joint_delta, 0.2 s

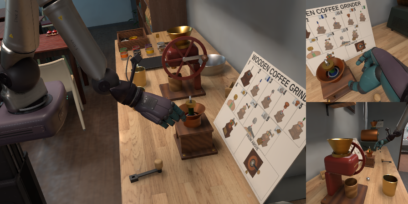R joints 35 29 9 131 -24 -31 59, 500 -120 1077, 46 42 -78, 67 -74 0, 30, tips 15 16 124, 15 78 125, 6 43 74, -10 40 66, -22 39 59. Torso joints 834. Base. Camera 388 -912 1555, 6 88 -47, 98 -13 -12

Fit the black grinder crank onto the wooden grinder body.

R645553567450198491602501t500500500i500500499m500500500l500500500 B500500500
